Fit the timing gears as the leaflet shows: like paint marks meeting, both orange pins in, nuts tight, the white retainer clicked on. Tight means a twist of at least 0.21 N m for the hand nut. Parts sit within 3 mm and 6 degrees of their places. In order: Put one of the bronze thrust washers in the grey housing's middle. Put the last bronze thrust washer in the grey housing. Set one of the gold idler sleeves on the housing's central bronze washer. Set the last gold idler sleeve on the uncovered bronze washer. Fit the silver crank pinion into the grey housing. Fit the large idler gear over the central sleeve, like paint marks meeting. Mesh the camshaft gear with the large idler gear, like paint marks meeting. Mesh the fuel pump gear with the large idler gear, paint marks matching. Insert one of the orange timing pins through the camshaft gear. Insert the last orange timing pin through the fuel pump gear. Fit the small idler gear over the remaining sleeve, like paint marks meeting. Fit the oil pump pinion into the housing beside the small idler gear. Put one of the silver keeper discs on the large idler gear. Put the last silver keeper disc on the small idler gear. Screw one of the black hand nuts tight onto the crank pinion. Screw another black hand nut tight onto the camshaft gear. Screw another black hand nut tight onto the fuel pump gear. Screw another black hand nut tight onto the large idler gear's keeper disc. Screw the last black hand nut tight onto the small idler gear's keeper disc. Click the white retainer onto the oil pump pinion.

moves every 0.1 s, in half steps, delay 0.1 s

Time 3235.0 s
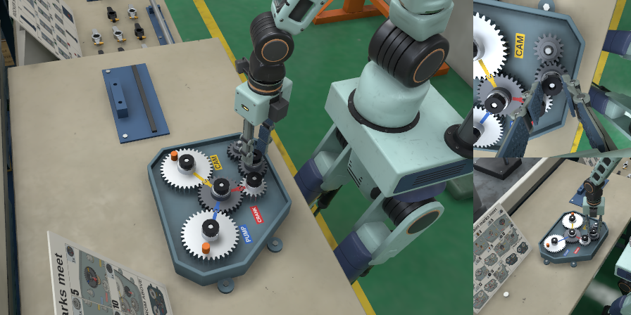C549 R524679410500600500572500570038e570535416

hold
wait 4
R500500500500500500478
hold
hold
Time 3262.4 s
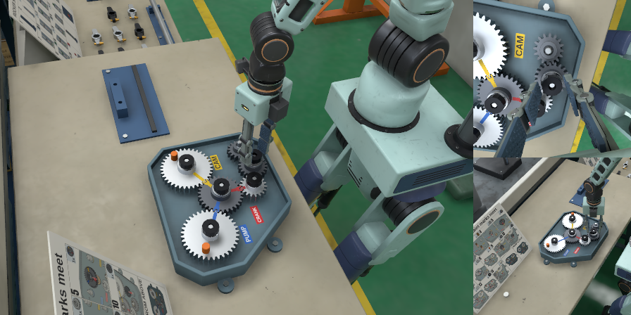C549 R524679410500600500572500570038e570535416

hold
hold
hold
hold
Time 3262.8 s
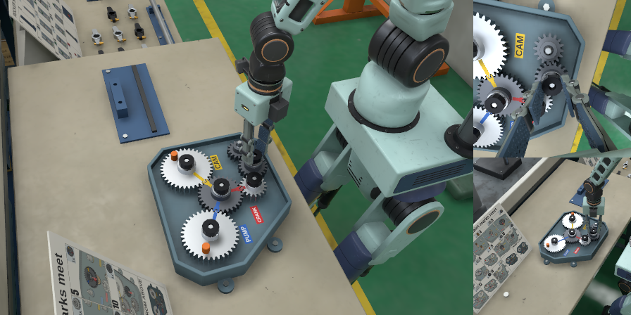C549 R524679410500600500572500570031e570535416

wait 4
R500500500500500500515
R500500500500500500509
hold
hold
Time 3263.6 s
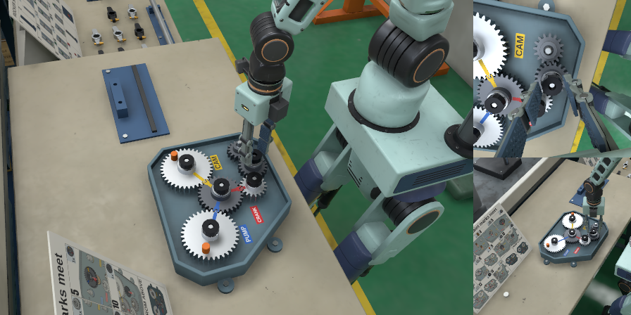C549 R524679410500600500572500570041e570535416

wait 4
R500500500500500500478
hold
hold
hold
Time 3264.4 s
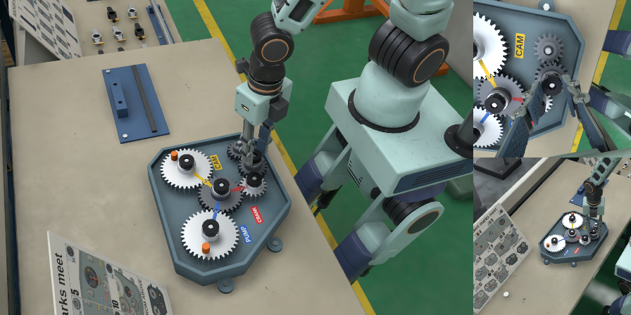C549 R524679410500600500572500570032e570535416

hold
hold
hold
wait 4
R500500500500500500515
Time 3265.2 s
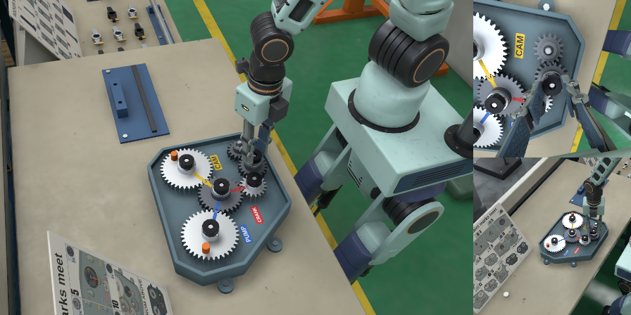C549 R524679410500600500572500570031e570535416

R500500500500500500509
hold
hold
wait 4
R500500500500500500478
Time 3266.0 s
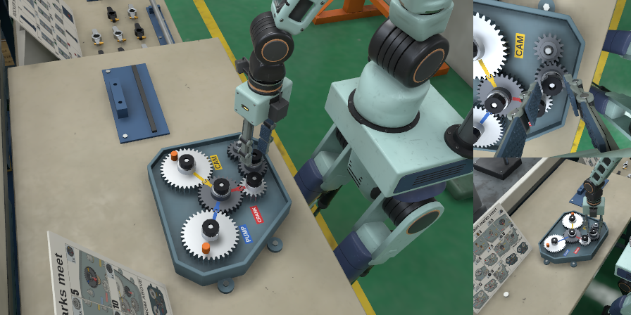C549 R524679410500600500572500570040e570535416

hold
hold
hold
hold
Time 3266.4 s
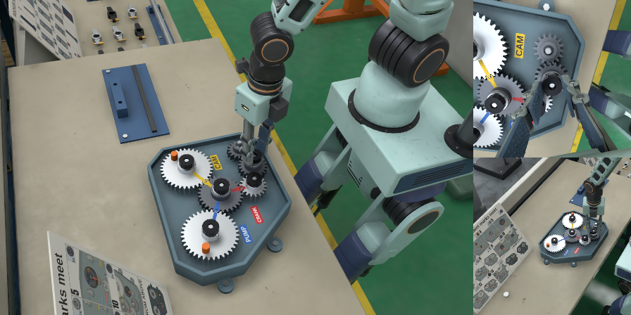C549 R524679410500600500572500570032e570535416

hold
hold
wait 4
R500500500500500500514
R500500500500500500509
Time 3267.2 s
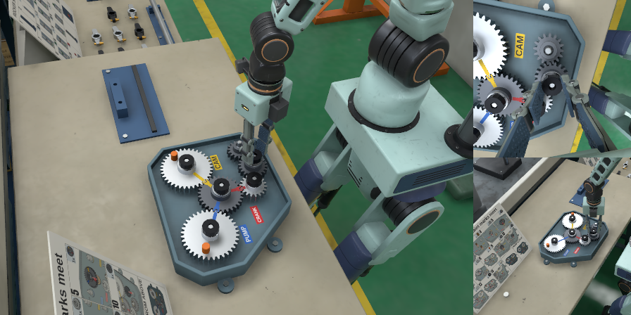C549 R524679410500600500572500570031e570535416

hold
hold
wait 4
R500500500500500500478
hold
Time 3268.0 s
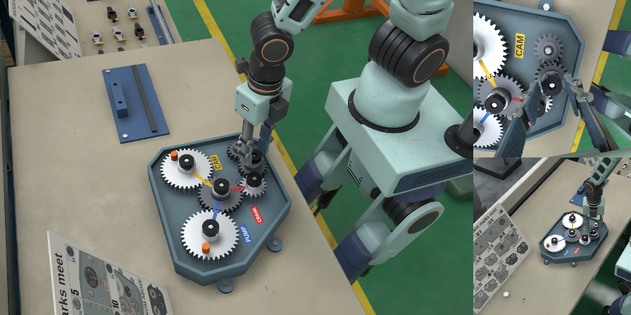C549 R524679410500600500572500570040e570535416

hold
hold
hold
hold
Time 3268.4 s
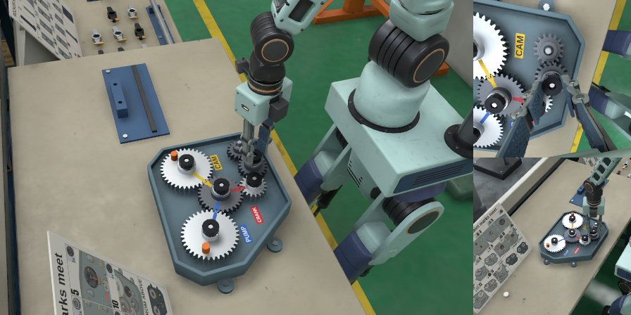C549 R524679410500600500572500570032e570535416

hold
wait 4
R500500500500500500515
R500500500500500500509
hold
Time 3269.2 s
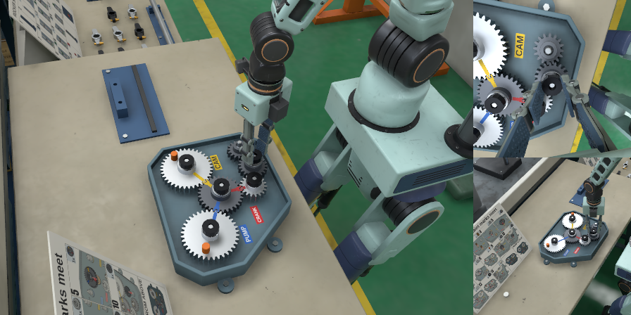C549 R524679410500600500572500570033e570535416

hold
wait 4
R500500500500500500478
hold
hold
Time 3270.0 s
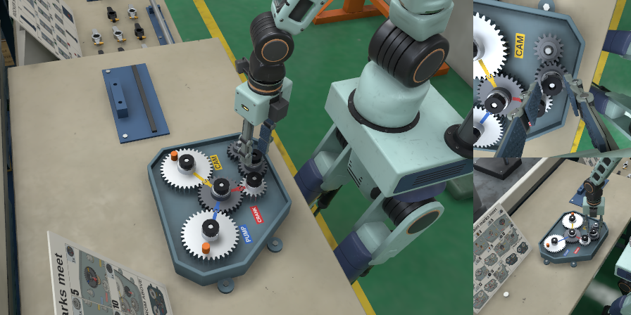C549 R524679410500600500572500570039e570535416

hold
hold
hold
hold
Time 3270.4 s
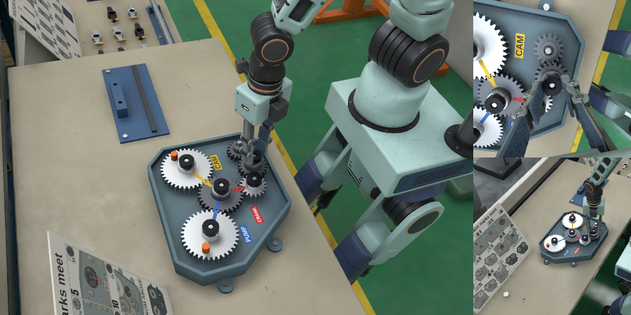C549 R524679410500600500572500570031e570535416

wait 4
R500500500500500500514
R500500500500500500509
hold
hold
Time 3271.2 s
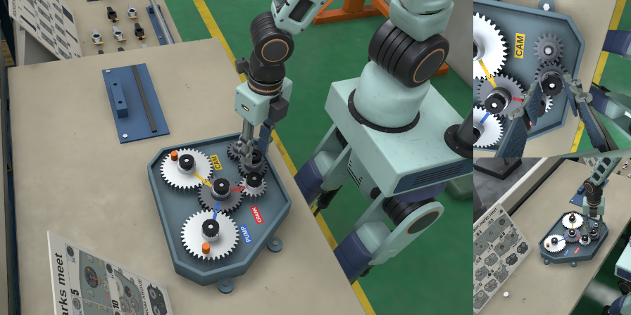C549 R524679410500600500572500570041e570535416

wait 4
R500500500500500500478
hold
hold
hold
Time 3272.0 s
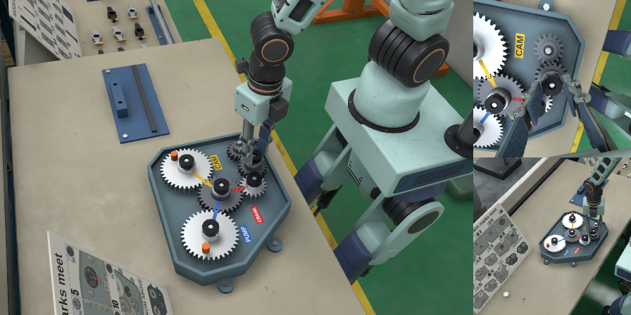C549 R524679410500600500572500570033e570535416

hold
hold
hold
hold
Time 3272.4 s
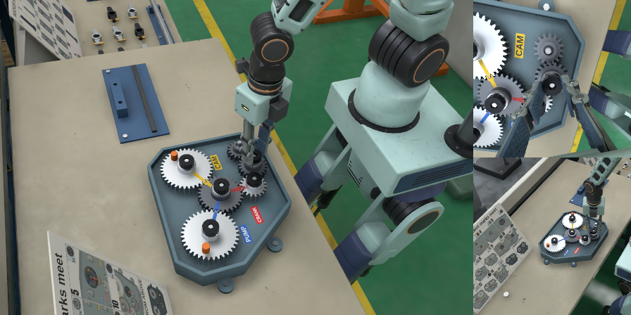C549 R524679410500600500572500570031e570535416

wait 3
R500500500500500500514
R500500500500500500509
hold
hold
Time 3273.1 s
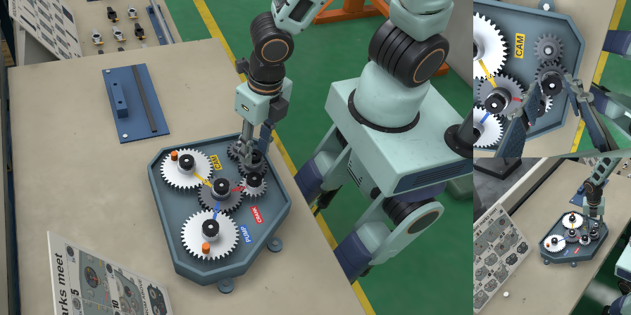C549 R524679410500600500572500570040e570535416

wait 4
R500500500500500500478
hold
hold
hold
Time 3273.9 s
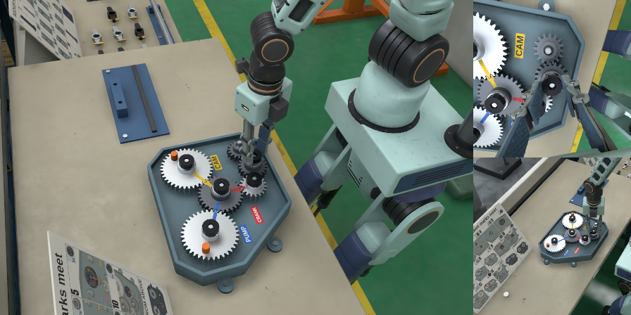C549 R524679410500600500572500570032e570535416

hold
hold
hold
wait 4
R500500500500500500514
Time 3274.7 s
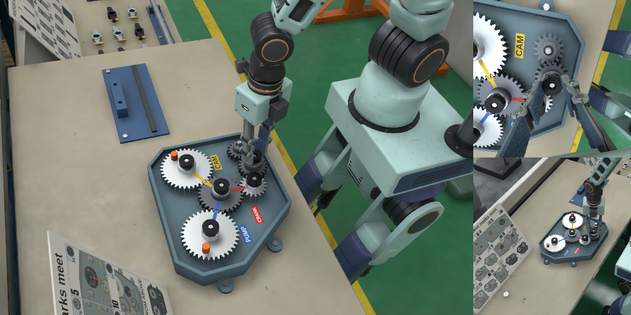C549 R524679410500600500572500570031e570535416

R500500500500500500509
hold
hold
hold
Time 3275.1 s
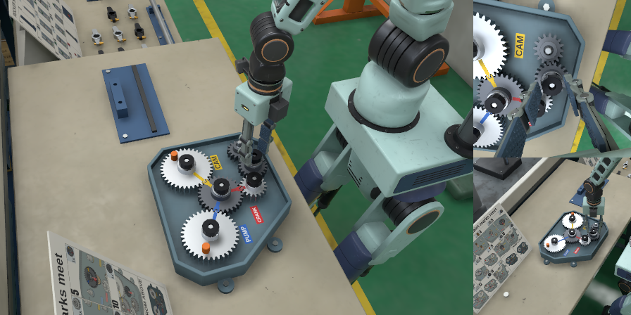C549 R524679410500600500572500570040e570535416

hold
hold
hold
R500500500500500500478
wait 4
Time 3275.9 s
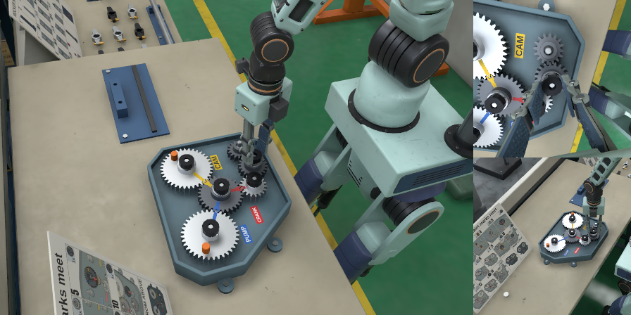C549 R524679410500600500572500570032e570535416

hold
hold
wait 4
R500500500500500500515
R500500500500500500509
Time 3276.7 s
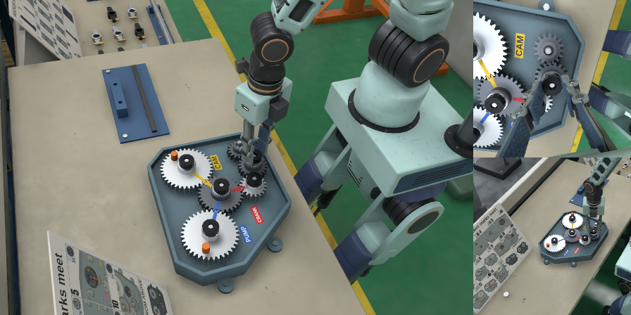C549 R524679410500600500572500570031e570535416

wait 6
R500500500500500500478
hold
hold
hold
hold
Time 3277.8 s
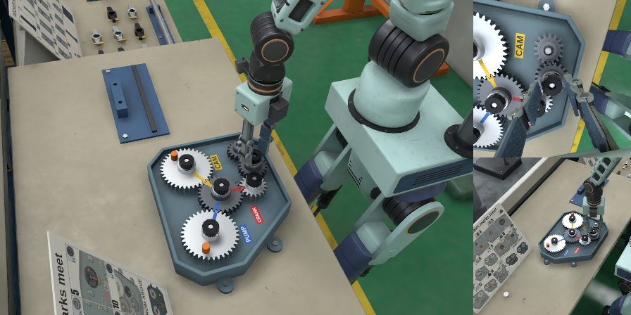C549 R524679410500600500572500570040e570535416

hold
hold
hold
hold
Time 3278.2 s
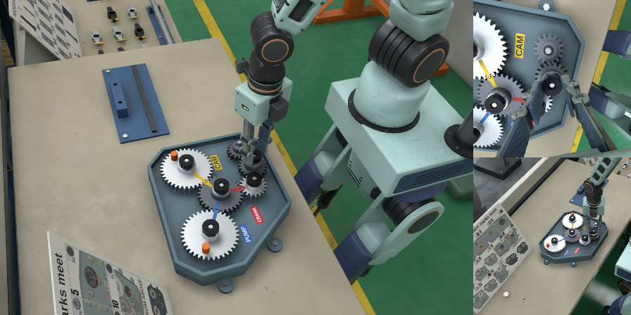C549 R524679410500600500572500570032e570535416

hold
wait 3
R500500500500500500514
R500500500500500500509
hold
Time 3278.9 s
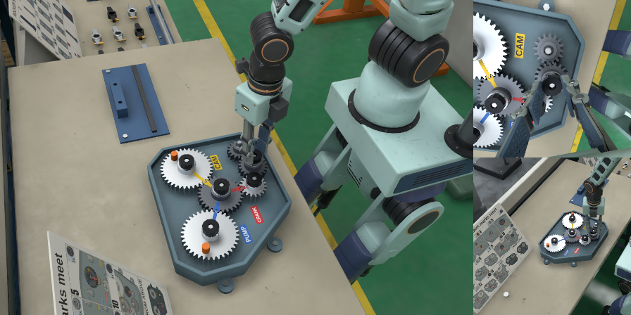C549 R524679410500600500572500570034e570535416

hold
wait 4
R500500500500500500478
hold
hold
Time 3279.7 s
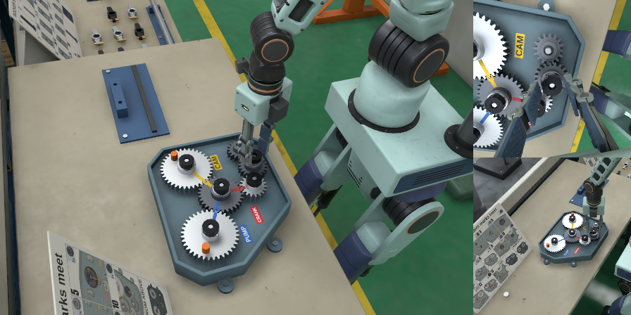C549 R524679410500600500572500570040e570535416

hold
hold
hold
hold
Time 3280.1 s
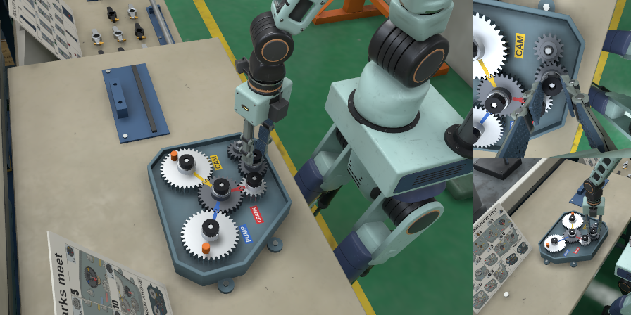C549 R524679410500600500572500570031e570535416

hold
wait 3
R500500500500500500515
R500500500500500500509
hold
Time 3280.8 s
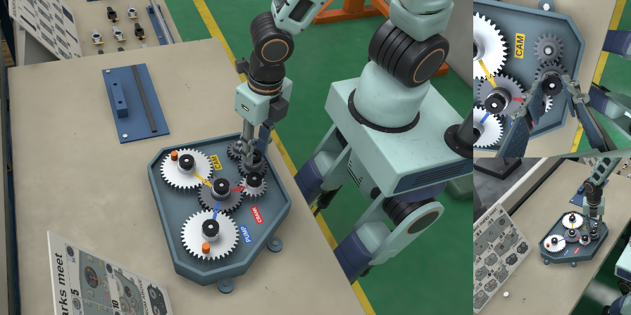C549 R524679410500600500572500570037e570535416

hold
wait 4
R500500500500500500478
hold
hold
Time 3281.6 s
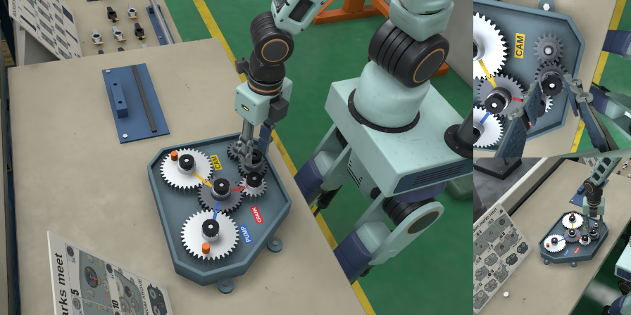C549 R524679410500600500572500570036e570535416

hold
hold
hold
hold
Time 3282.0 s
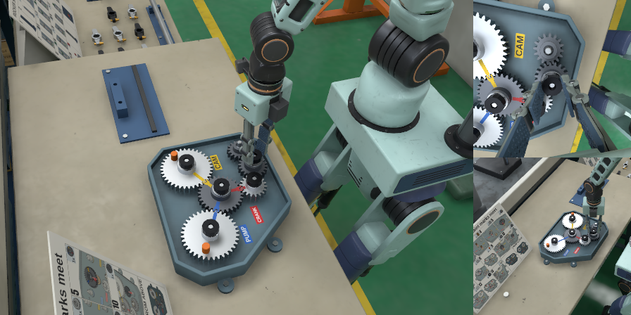C549 R524679410500600500572500570031e570535416

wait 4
R500500500500500500515
R500500500500500500509
hold
hold
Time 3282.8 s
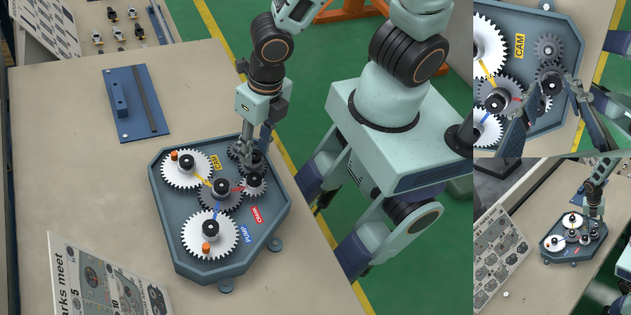C549 R524679410500600500572500570040e570535416

hold
hold
hold
hold
R500500500500500500478
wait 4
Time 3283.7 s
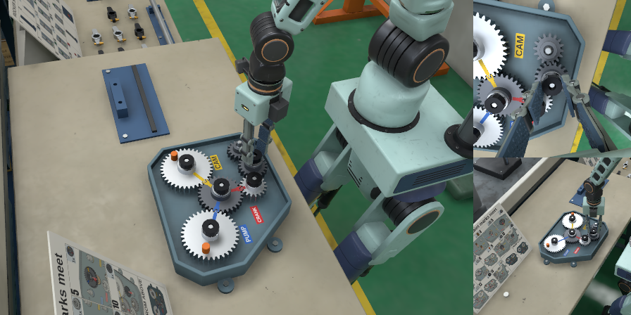C549 R524679410500600500572500570032e570535416

hold
hold
hold
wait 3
R500500500500500500514
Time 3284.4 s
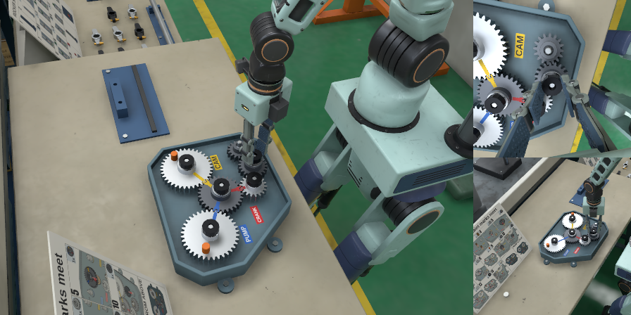C549 R524679410500600500572500570031e570535416

R500500500500500500509
hold
hold
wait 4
R500500500500500500478
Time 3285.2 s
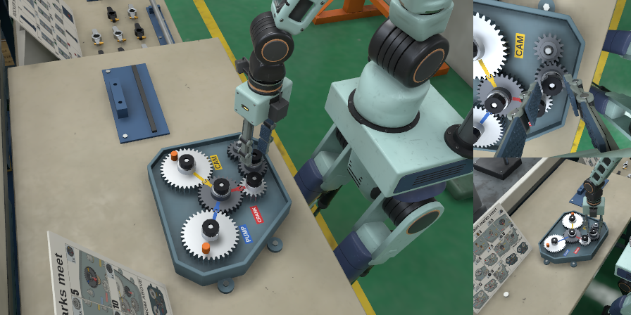C549 R524679410500600500572500570040e570535416

hold
hold
hold
hold
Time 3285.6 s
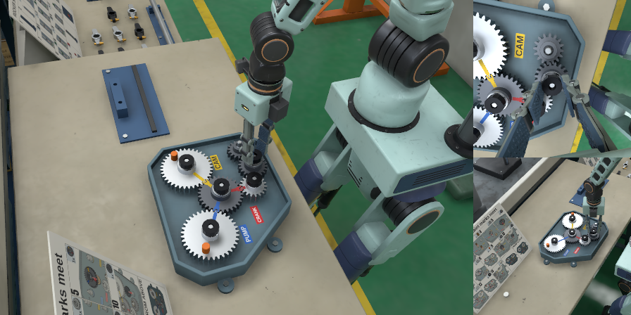C549 R524679410500600500572500570032e570535416

hold
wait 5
R500500500500500500515
R500500500500500500509
hold
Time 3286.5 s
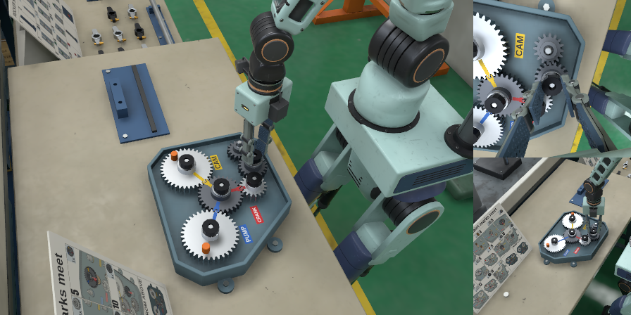C549 R524679410500600500572500570032e570535416

hold
hold
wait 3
R500500500500500500478
hold
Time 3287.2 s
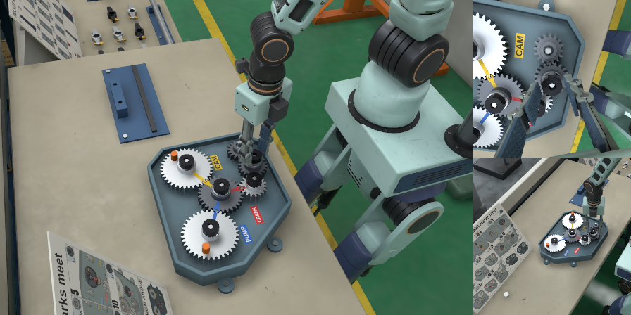C549 R524679410500600500572500570040e570535416

hold
hold
hold
hold
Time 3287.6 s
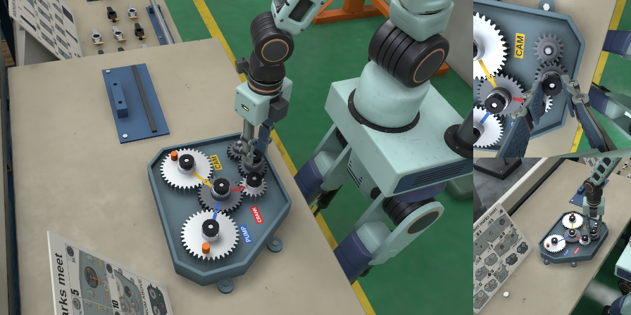C549 R524679410500600500572500570031e570535416

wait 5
R500500500500500500515
R500500500500500500509
hold
hold
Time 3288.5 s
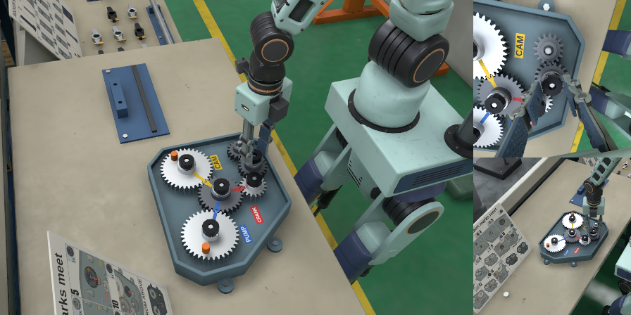C549 R524679410500600500572500570041e570535416

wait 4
R500500500500500500478
hold
hold
hold
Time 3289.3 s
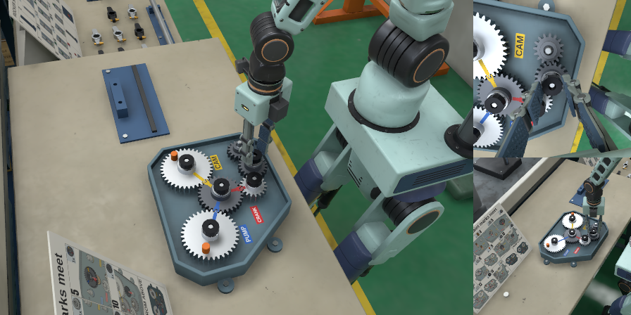C549 R524679410500600500572500570032e570535416

hold
hold
hold
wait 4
R500500500500500500515
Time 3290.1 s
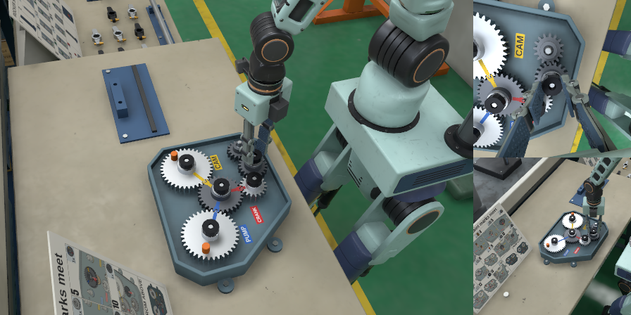C549 R524679410500600500572500570031e570535416

R500500500500500500509
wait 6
R500500500500500500478
hold
hold
hold
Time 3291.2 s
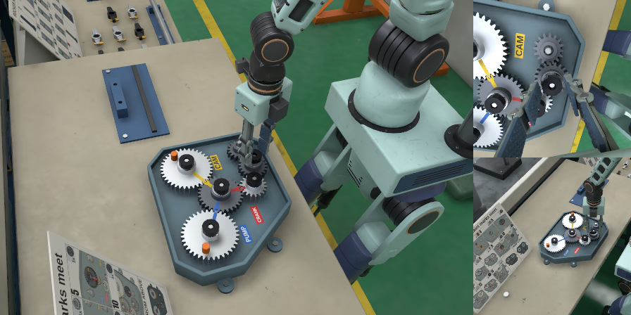C549 R524679410500600500572500570040e570535416

hold
hold
hold
hold
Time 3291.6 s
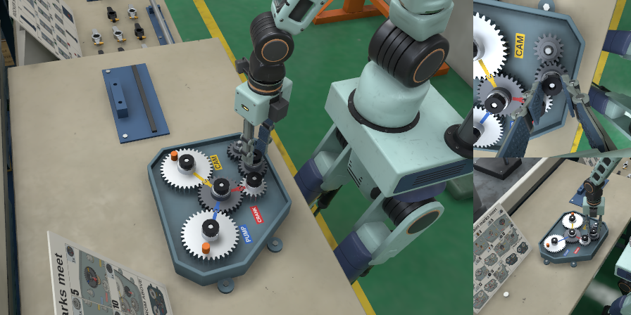C549 R524679410500600500572500570032e570535416

hold
hold
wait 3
R500500500500500500515
R500500500500500500509
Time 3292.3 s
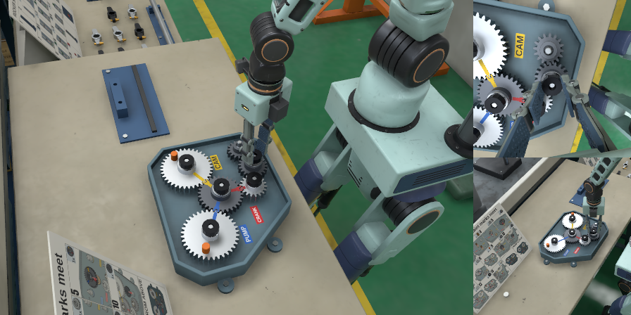C549 R524679410500600500572500570032e570535416

hold
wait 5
R500500500500500500478
hold
hold
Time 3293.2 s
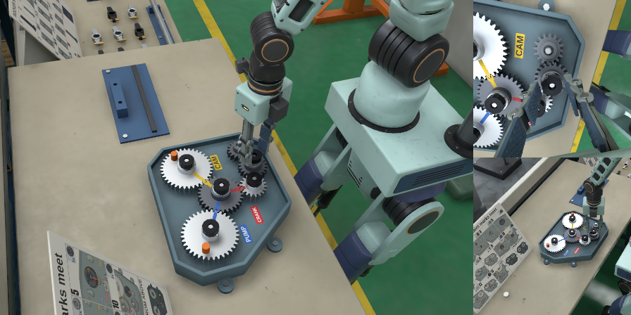C549 R524679410500600500572500570040e570535416

hold
hold
hold
hold
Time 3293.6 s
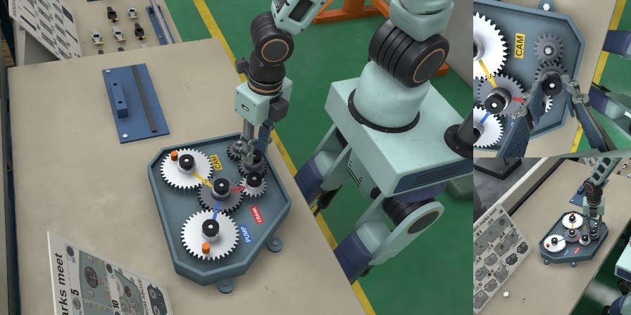C549 R524679410500600500572500570031e570535416

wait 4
R500500500500500500515
R500500500500500500509
hold
hold
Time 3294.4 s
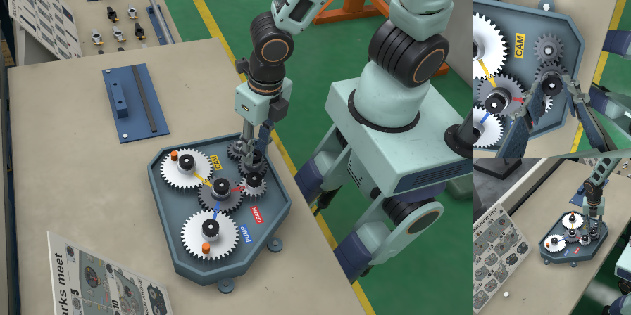C549 R524679410500600500572500570038e570535416

hold
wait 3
R500500500500500500478
hold
hold
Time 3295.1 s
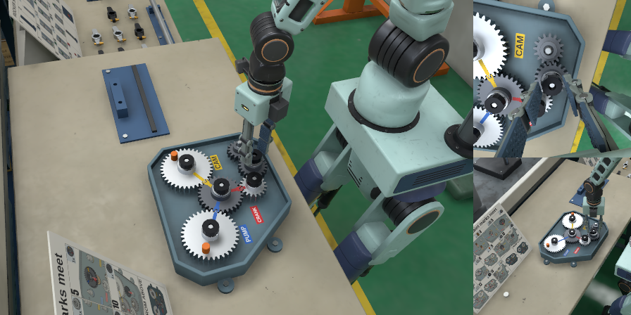C549 R524679410500600500572500570035e570535416

hold
hold
hold
hold
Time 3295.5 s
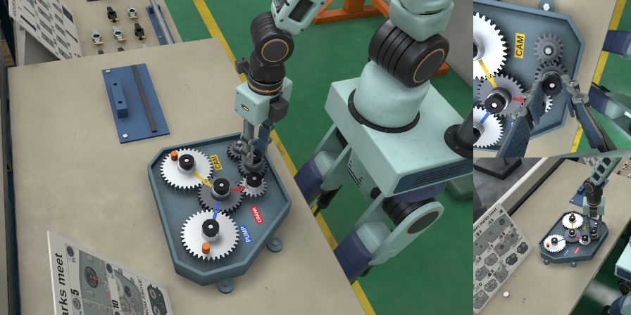C549 R524679410500600500572500570031e570535416

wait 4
R500500500500500500515
R500500500500500500509
hold
hold
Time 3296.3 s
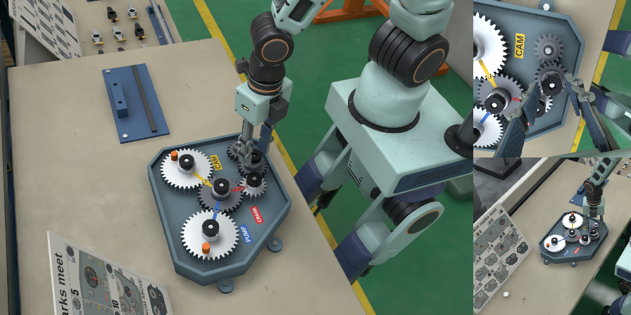C549 R524679410500600500572500570041e570535416

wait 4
R500500500500500500478
hold
hold
hold
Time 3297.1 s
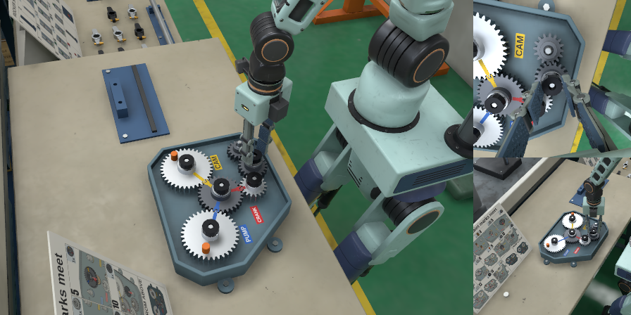C549 R524679410500600500572500570032e570535416

hold
hold
hold
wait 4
R500500500500500500515
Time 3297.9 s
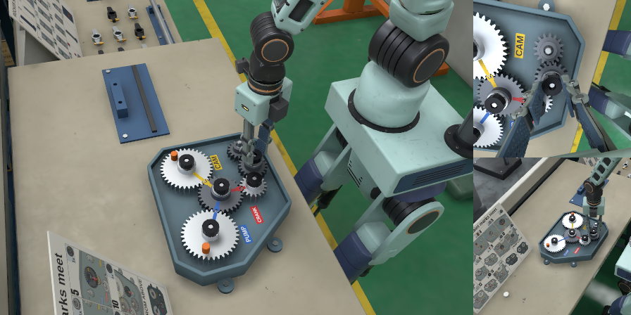C549 R524679410500600500572500570031e570535416

R500500500500500500509
hold
hold
hold
